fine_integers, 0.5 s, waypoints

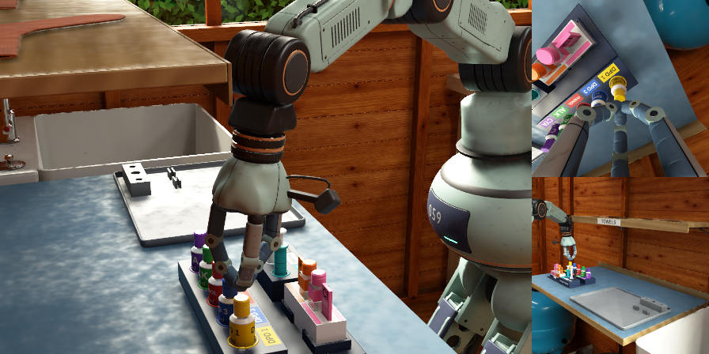R 576 394 121, 14 0 -99, 91 39 13, 0, tips 0 -5 146, 5 5 147, -7 4 146. Base. Camera 778 1164 512, -27 -91 -32, -96 29 -1
57553,39427,12055,16753,25230,1190,0,0,-514,14623,454,520,14651,-696,423,14614,0,0,0

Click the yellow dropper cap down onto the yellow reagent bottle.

57699,39514,10337,16782,25280,1209,0,0,-329,14394,119,238,14429,-396,423,14414,8,-5,-1
